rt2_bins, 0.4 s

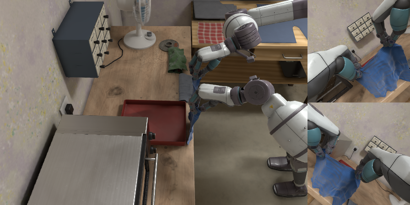R 720 132 1074, 40 8 -91, 89 19 41, 0, tips 21 51 153, 30 63 155, 5 59 154. L 718 296 1053, 39 -8 -92, -90 19 -40, 0, tips 20 -47 154, 31 -62 155, 6 -60 155. Base. Camera 791 1004 1855, 9 -67 -74, -100 -9 -4

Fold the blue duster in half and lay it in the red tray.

0 138 128 127 128 128 128 255 128 128 128 128 128 128 128 128 128 138 128 127 128 129 128 255 128 128 128 128 128 128 128 128 128 128 128 128
